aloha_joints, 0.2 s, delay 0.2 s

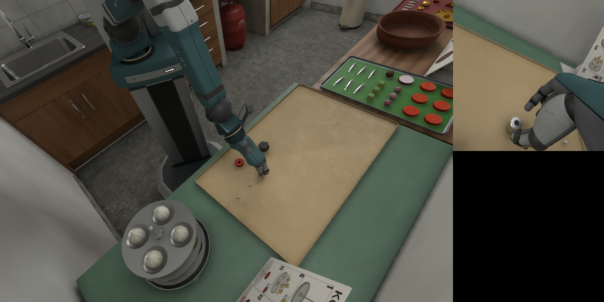R joints -31 51 110 -19 19, 528 315 57, -6 20 -98, 96 27 0, 22, tips 15 21 124, 16 73 125, 7 43 74. Torso joints 731. Camera 932 201 705, -61 3 -79, 23 96 -14
[-0.547, 0.887, 1.916, -0.333, 0.340, 0.23, 0.015, 0.021, 0.124, 0.016, 0.073, 0.125, 0.007, 0.043, 0.074, 0.731]

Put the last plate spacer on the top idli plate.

[-0.553, 0.963, 1.878, -0.372, 0.346, 0.24, 0.015, 0.021, 0.124, 0.015, 0.073, 0.125, 0.006, 0.043, 0.075, 0.731]
